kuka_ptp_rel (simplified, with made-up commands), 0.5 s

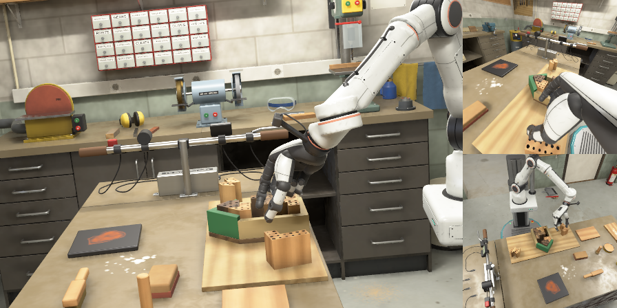R joints -50 24 96 -73 82 130, 592 339 134, 45 14 -88, 31 -95 1, 47, tips 21 19 177, 21 114 178, 9 62 105, -14 57 94, -30 55 84. Torso joints 509. Base. Camera 431 1725 584, 16 -96 -22, -99 -14 -9

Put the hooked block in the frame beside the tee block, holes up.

PTP_REL {A1 -3.45, A2 2.87, A3 -1.48, A4 0.16, A5 -0.60, A6 1.85}
GRIP(47.6)
